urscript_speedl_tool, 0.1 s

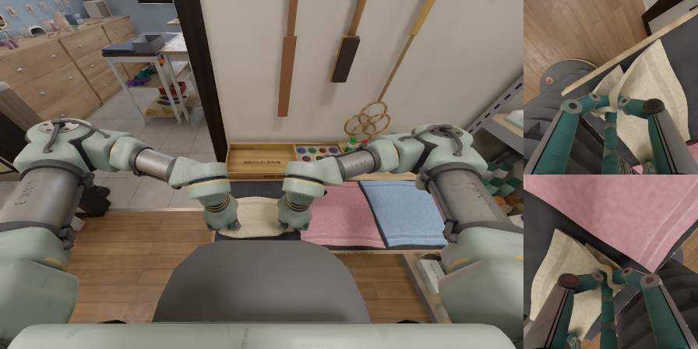R 85 505 238, 0 100 8, 1 8 -100, 1, tips 0 -9 143, 7 4 142, -7 -2 141. L -106 504 237, 0 100 9, 0 -9 100, 2, tips 0 10 144, 8 -4 143, -7 -4 143. Base. Head 0 49. Camera 541, 0 75 66, 100 0 0

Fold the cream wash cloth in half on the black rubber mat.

speedl(in_tool([0.000, -0.011, -0.020, 0.00, 0.00, 0.00]), a=5) # right
rq_move(220) # right
set_thumb([0.000, 0.000, 0.000]) # right
set_index([0.000, 0.000, 0.000]) # right
set_middle([0.000, 0.000, 0.000]) # right
speedl(in_tool([0.000, 0.022, -0.020, 0.00, 0.00, 0.00]), a=5) # left
rq_move(217) # left
set_thumb([0.000, 0.000, 0.000]) # left
set_index([0.000, 0.000, 0.000]) # left
set_middle([0.000, 0.000, 0.000]) # left
set_base([0.000, 0.000, 0.00])
set_head([0.00, 0.00])
